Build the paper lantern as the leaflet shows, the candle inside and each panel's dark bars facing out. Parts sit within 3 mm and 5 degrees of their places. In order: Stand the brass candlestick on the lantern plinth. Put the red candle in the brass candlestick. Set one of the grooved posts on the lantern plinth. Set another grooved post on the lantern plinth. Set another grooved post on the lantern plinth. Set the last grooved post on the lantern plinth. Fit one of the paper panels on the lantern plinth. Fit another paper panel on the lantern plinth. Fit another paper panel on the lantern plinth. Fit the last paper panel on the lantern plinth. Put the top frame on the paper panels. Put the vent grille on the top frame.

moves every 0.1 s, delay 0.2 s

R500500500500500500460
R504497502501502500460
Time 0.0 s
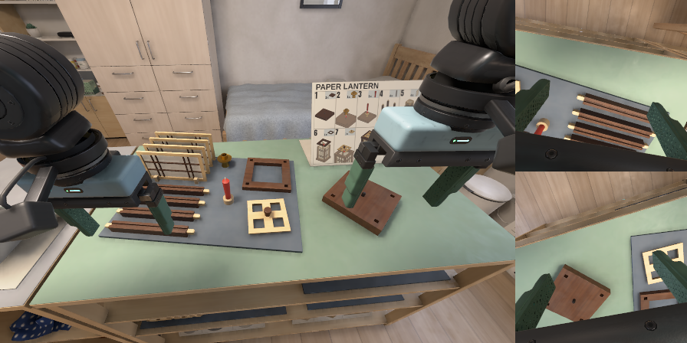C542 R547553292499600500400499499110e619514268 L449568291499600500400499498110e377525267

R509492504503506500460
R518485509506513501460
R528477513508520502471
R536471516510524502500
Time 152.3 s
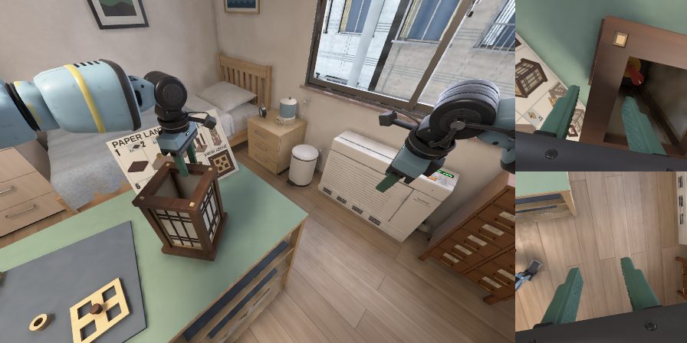C542 R579583333499597526569482570044e634533264 L449588354499600501485501401049e402526292

L463478483e469490478
L454485479500499500500e462494472
L451494475e461500471
L453499472500499500500e461504468
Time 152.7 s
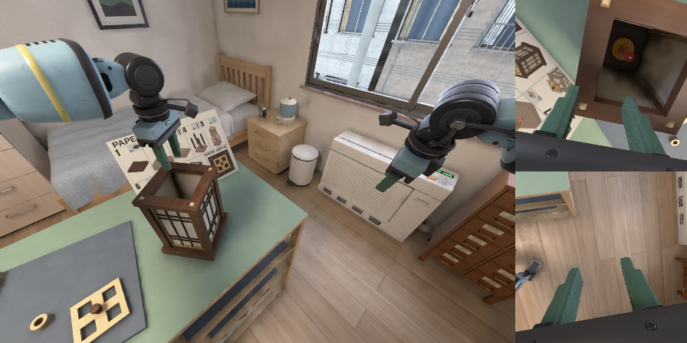C542 R579584333499597526569482570044e634533264 L436579348499600501486501401049e390522284

L457509468499498500500e463509467
L463515465e465510464
L470524462
L477530460500499501500
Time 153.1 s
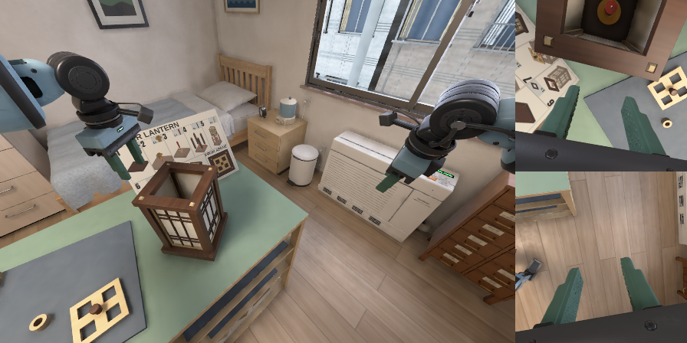C542 R579583333499597526569482570044e634532264 L417580336499600501488501401049e374525269

L483534460500498501500
L486535460499498500500
L487536459
L487537459500499500500
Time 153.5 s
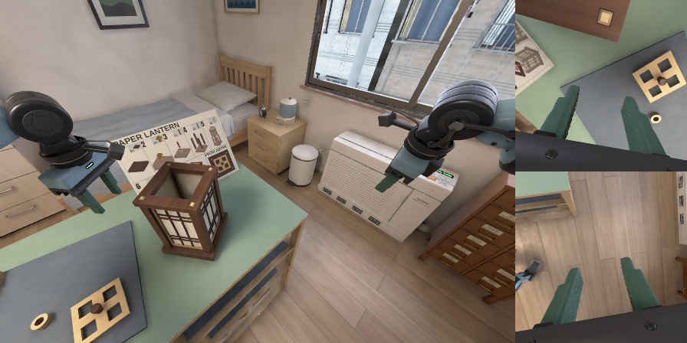C542 R579584333499597526569482570044e634533264 L408594319499600501489501401049e362534255

L487536459500498500500
L488537459
L488537460
L489538463500499500500
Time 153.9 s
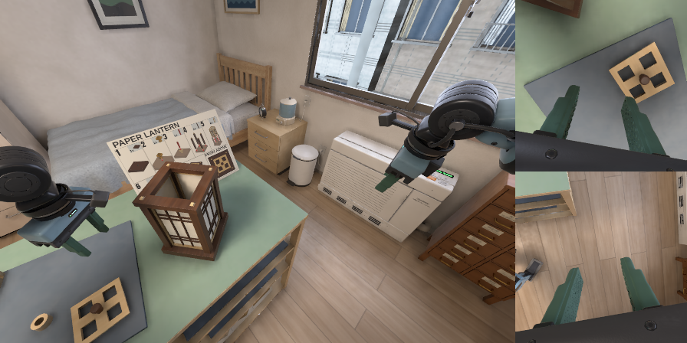C542 R579584333499597526569482570044e634533264 L403610301500600500491500400049e356544239

L490539467
L492536474499499500500
L494532482
L496525489500499500500
